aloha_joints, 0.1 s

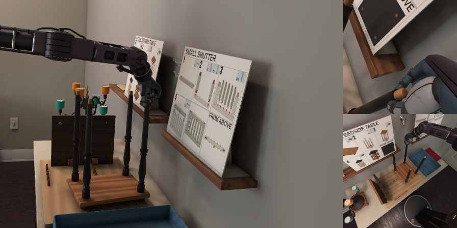R joints 88 25 -96 44 104 -49 -19, 692 -151 412, -1 -1 -100, 84 55 -1, 5, tips 12 28 104, 13 55 105, 5 37 59, -9 34 53, -18 33 48. Torso joints 901. Base. Camera 271 -1473 707, 36 91 -23, 93 -35 9
[1.534, 0.444, -1.673, 0.774, 1.823, -0.850, -0.332, 0.06, 0.012, 0.028, 0.104, 0.013, 0.055, 0.105, 0.005, 0.037, 0.059, -0.009, 0.034, 0.053, -0.018, 0.033, 0.048, 0.901, 0.000, 0.000, 0.000]

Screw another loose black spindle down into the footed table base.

[1.658, 0.457, -1.947, 0.995, 1.535, -0.737, 0.470, 0.00, 0.014, 0.040, 0.101, 0.015, 0.043, 0.102, 0.005, 0.037, 0.057, -0.009, 0.034, 0.051, -0.017, 0.033, 0.046, 0.900, 0.000, 0.000, 0.000]
